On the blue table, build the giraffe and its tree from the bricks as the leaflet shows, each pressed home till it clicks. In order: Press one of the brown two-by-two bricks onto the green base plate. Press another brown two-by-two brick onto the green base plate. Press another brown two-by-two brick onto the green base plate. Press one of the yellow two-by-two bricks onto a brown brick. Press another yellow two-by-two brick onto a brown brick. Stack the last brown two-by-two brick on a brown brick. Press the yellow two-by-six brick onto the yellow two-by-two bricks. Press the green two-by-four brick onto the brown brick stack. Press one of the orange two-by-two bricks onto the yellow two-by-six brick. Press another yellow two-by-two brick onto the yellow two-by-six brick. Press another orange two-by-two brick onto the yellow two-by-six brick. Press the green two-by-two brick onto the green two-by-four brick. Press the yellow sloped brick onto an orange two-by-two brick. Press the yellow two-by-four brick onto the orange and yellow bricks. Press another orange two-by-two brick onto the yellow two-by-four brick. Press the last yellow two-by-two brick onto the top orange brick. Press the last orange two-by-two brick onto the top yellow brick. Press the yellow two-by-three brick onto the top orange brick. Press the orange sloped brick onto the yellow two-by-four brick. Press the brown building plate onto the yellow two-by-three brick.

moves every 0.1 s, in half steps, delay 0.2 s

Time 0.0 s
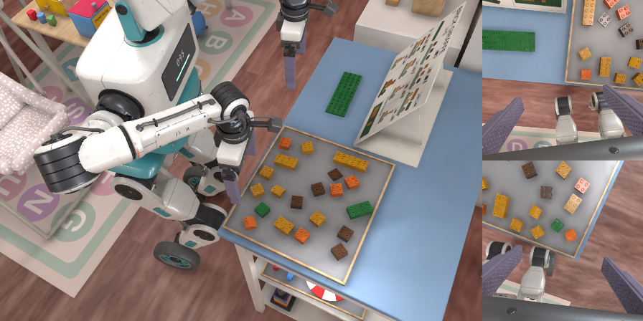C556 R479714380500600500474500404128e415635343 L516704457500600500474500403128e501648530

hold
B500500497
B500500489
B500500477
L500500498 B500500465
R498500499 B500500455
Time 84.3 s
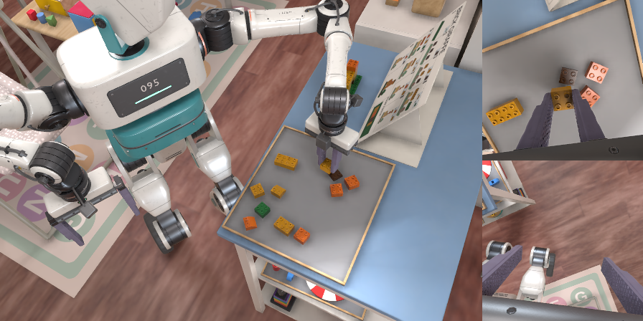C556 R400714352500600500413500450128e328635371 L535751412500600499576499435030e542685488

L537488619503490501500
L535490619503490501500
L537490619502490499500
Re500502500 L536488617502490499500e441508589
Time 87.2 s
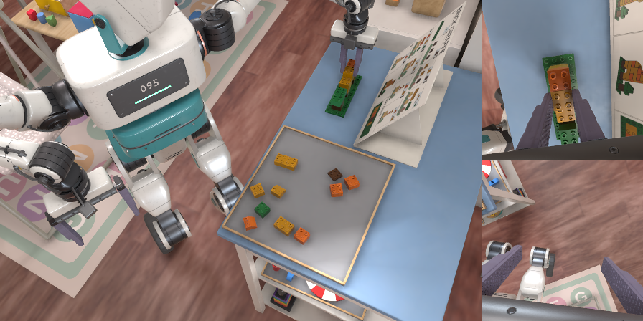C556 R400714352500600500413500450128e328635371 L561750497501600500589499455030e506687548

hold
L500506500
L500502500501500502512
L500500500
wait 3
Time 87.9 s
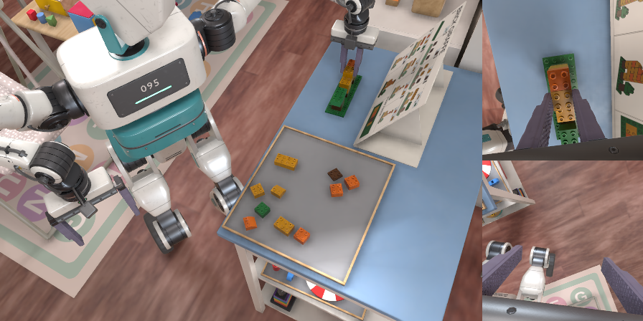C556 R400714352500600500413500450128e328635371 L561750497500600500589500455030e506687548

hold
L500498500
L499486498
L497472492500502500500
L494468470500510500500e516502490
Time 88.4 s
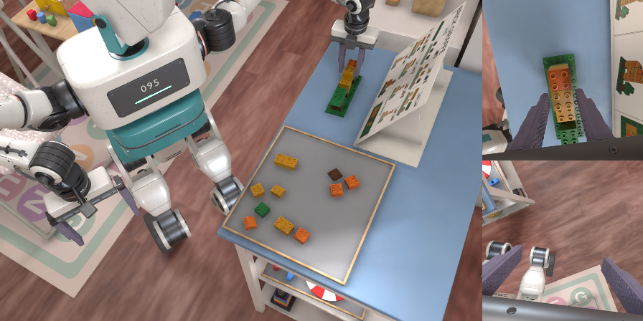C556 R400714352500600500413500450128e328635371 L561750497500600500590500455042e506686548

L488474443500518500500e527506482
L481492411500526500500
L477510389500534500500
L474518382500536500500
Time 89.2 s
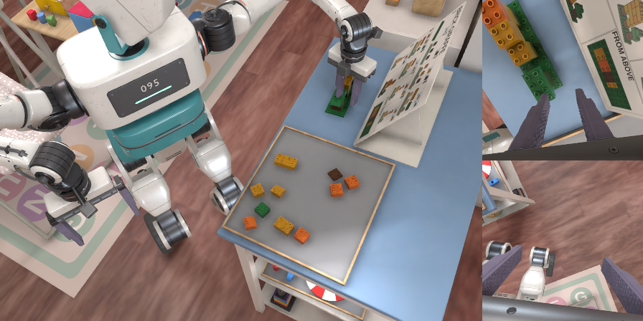C556 R400714353500600500413500450128e328635371 L554748462500600500567500426042e523685533

L473518380500536500500
L473516380498536501500
L473516380498538501500e536500393
L475516379497538499500e528498390
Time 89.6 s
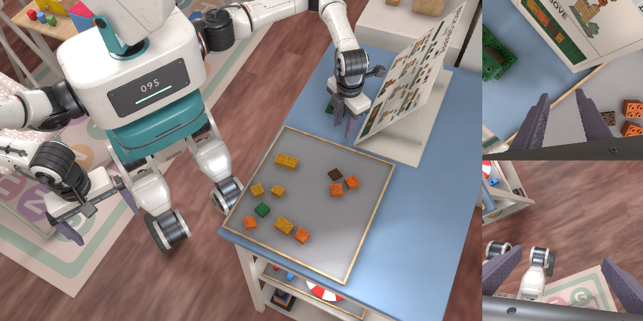C556 R400714352500600500413500450128e328635371 L548752436500600501545501411042e536685512

L475516379497536499500e517500388
L475516390497532499500e508502393
L478514404497528499500
L486510433498520501500
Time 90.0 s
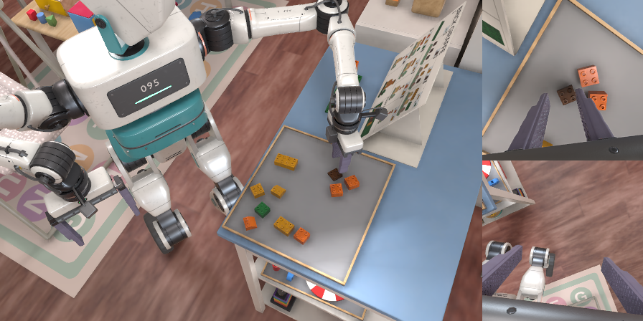C556 R400714352500600500413500450128e328635371 L542755410500600501518501402042e542685487

L491506458498514501500
L497502480
hold
L500500500
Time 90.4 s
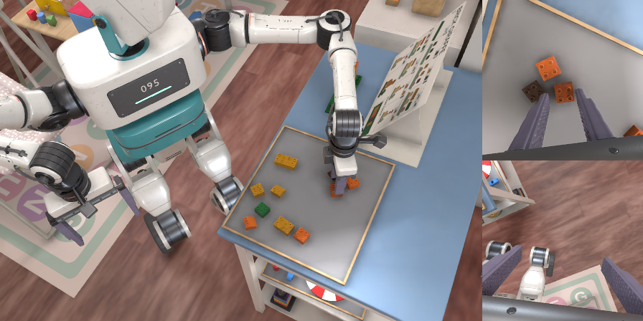C556 R400714352500600500413500450128e328635371 L539757397499600500504500400042e541686472

hold
L500502500
L500514500
L501528502
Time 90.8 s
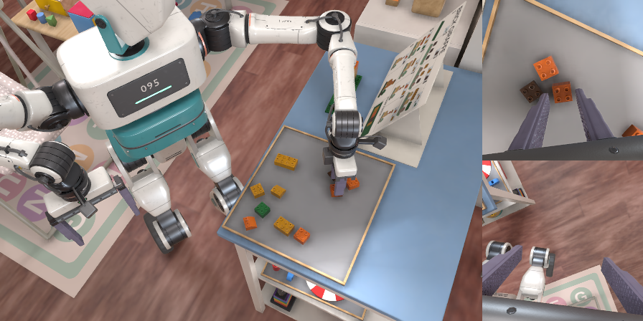C556 R400714352500600500413500450128e328635371 L539757396500600500504500400042e541686471

L501532502
L500528500500500500460
L499518498500500500460
L500508500500500500460
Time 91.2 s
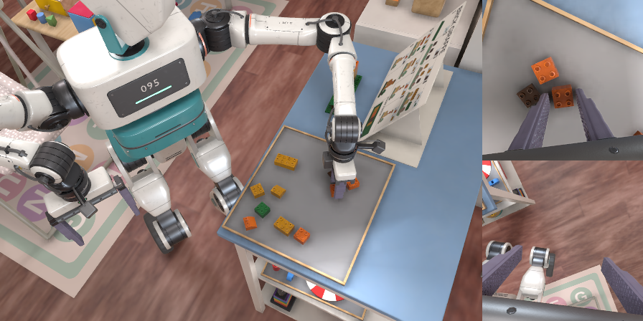C556 R400714352500600500413500450128e328635371 L539763396500600500504500400042e541688471

L500502500500500500464
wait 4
L501488502
L503474508
L506460530
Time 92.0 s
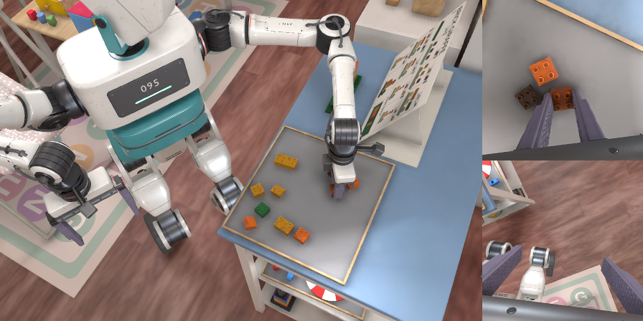C556 R400714352500600500413500450128e328635371 L539764396500600500504500400030e541688471

L510456558
L517464587
L521476610500498500500
L521482618502488499500
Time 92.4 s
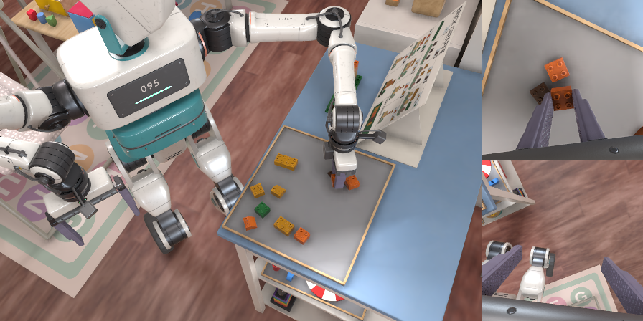C556 R400714352500600500413500450128e328635371 L541757403500600500504500400030e542686478

L521484618503476501500
L523484615503462501500
L523482615501452502500
L523482617501448502500
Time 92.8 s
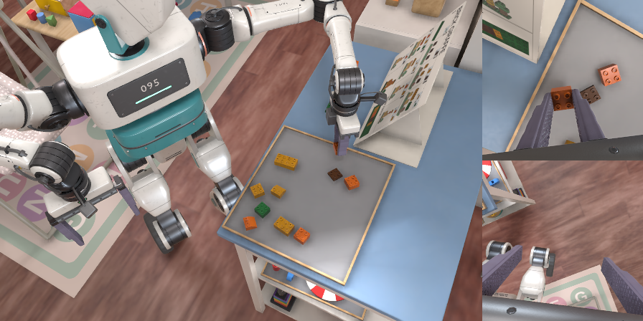C556 R400714352500600500413500450128e328635371 L545752427500600499513499401030e539685503

L521482618502446499500
L521482616502444499500e442506587
L523484615503444501500e439510578
Re500502500 L523484615501446502500e437510567
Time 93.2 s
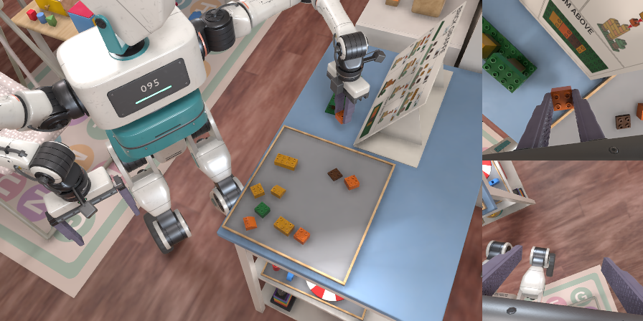C556 R400714353500600500413500450128e328635371 L550748453500600499550499413030e529684526

L521484610500450500500e436510559
L516490592502456499500
L514498569503466501500
L509510542503480501500
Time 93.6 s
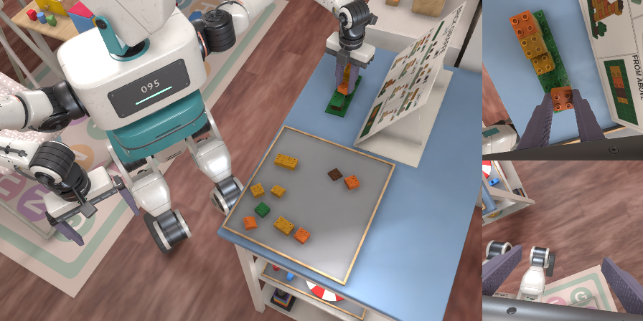C556 R400713353500600500413500450128e328635371 L555745478500600499580499440030e515687541

L505520519502492499500
L502520506
L500510500
L500504500
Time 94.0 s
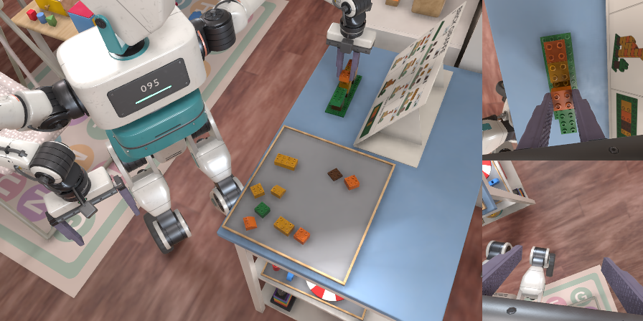C556 R400714353500600500413500450128e328635371 L557746488500600500589500455030e509687546

hold
hold
hold
L501502504
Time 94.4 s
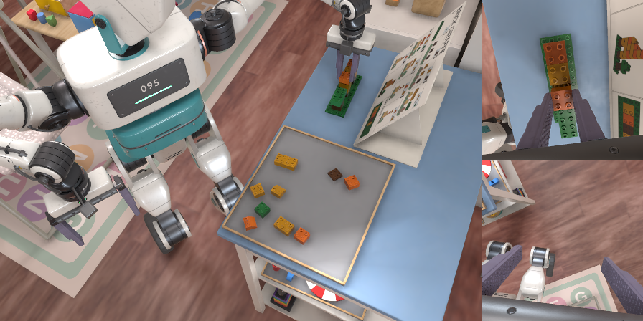C556 R400714352500600500413500450128e328635371 L557748488500600500589500455030e509687546

L503502509
L503504509
L503506503
L502510499
L502512499
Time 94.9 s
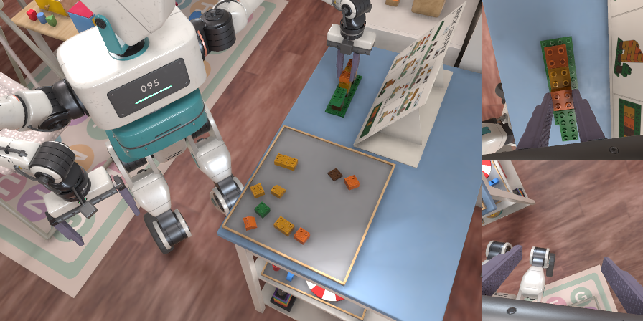C556 R400714352500600500413500450128e328635371 L558748490500600500589500455030e508687546

L500512500
L498516501
L499516503
hold
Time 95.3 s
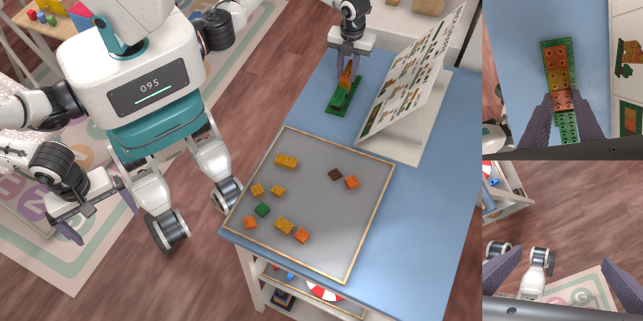C556 R400714352500600500413500450128e328635371 L558750490500600500589500455030e508686546

hold
L500506500
L500502500500500500516
hold
L500500500
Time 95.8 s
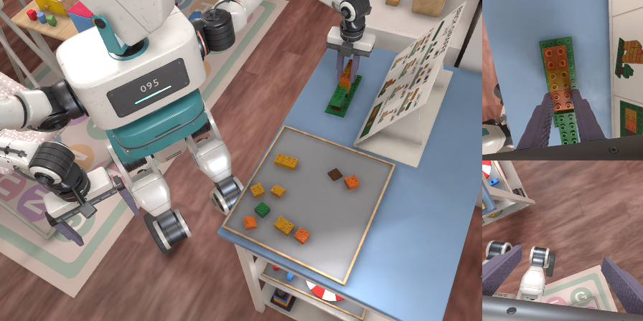C556 R400714352500600500413500450128e328635371 L558750490500600500589500455030e508686546

L500500500
L500498500
L500486500
L496472495
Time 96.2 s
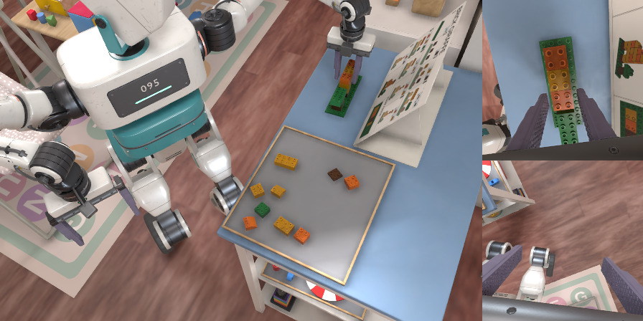C556 R400714352500600500413500450128e328635371 L558750490500600500589500455046e508686546

L482468475500502500500e512504491
L467472450501504502500e521504486
L452488426500506500500e533502473
L439504409500508500500e541498466
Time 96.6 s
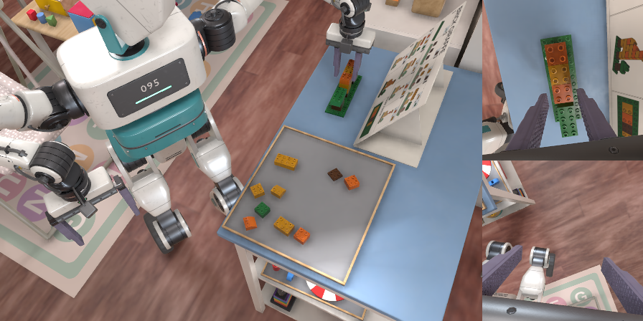C556 R400714353500600500413500450128e328635371 L556746488500600500589500454046e509687546

L434514401500510500500
L434514401499510503500
L432514399499508503500
L432514399498508501500
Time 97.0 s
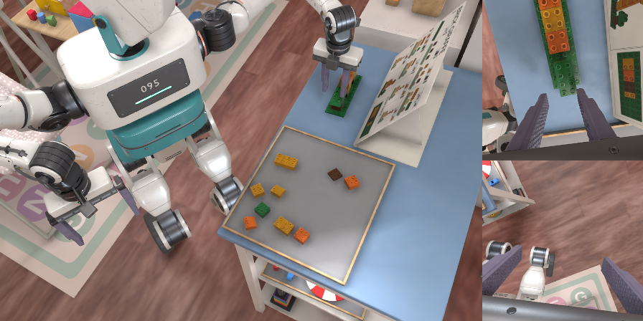C556 R400714352500600500413500450128e328635371 L544745469501600500586500449046e518686539

L433516399498510501500
L433514399498510501500
L432514399498508501500
Re500498500 L432514399498508501500e544496380
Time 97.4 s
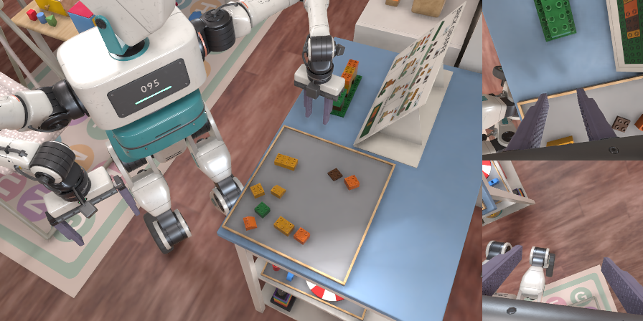C556 R400714353500600500413500450128e328635371 L529748447500600500582500443046e531685522

L433514399498510501500e533494373
L435512398498510501500e521498369
L432514399498510501500e507502368
L432514401498510501500e495504370
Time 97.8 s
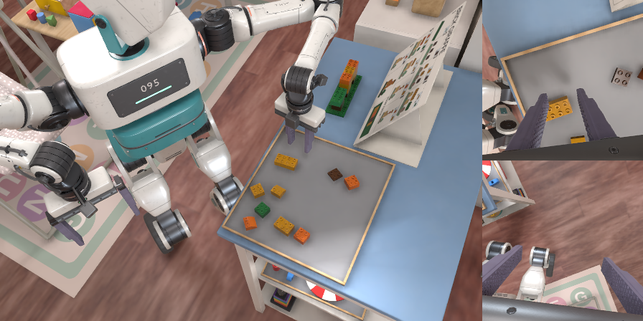C556 R400714352500600500413500450128e328635371 L514752425501600500578500438046e541684495

L432514401498510501500e482506375
L434514400498508501500e473504378
L439512407498508501500
L445510418498508501500
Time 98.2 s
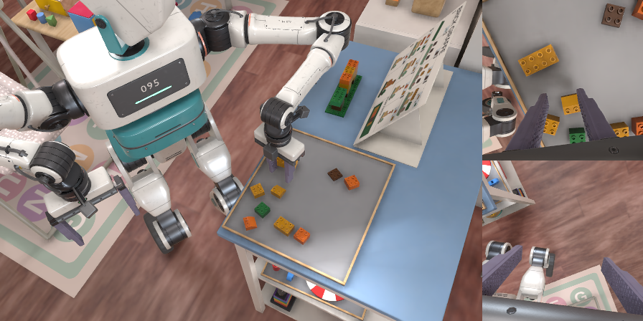C556 R400714352500600500413500450128e328635371 L500755403500600501574500432046e540685466

L462508442498506501500
L478504463
L490502484498502501500
hold
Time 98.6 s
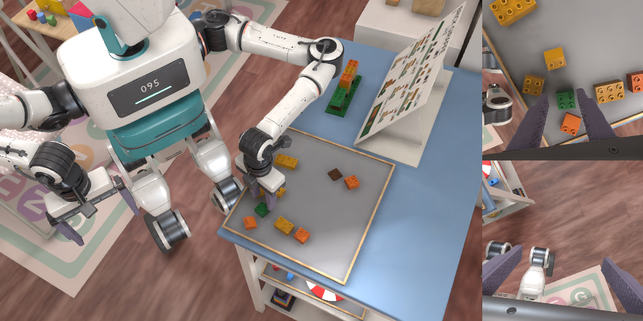C556 R400714352500600500413500450128e328635371 L488757386500600501570500429046e533686446

L500500500
hold
L500502500
L500514500
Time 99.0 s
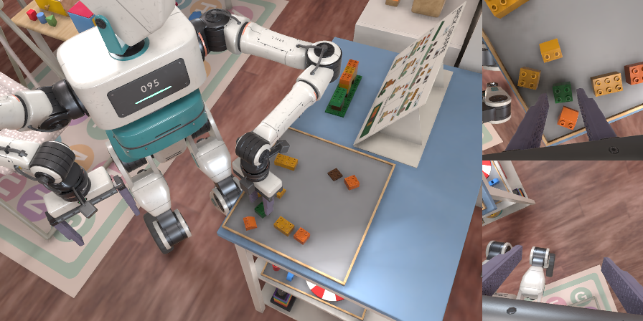C556 R400714352500600500413500450128e328635371 L487757384500600500570500428046e532686444

L500528500
L500532500
L502528499500500500460
L500518500500500500460
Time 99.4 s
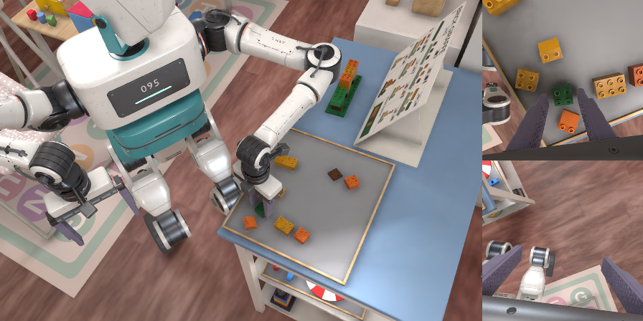C556 R400714352500600500413500450128e328635371 L487761384500600500570500428046e532688444

L500508500500500500460
hold
L502500499500500500460
hold
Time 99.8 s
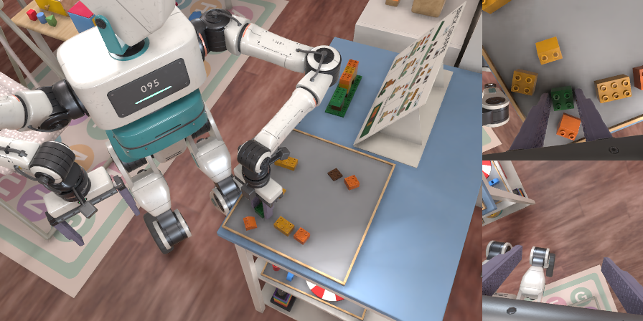C556 R400714352500600500413500450128e328635371 L487765384500600500569500428031e532690444

L500500500
hold
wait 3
L501486502
L505472507
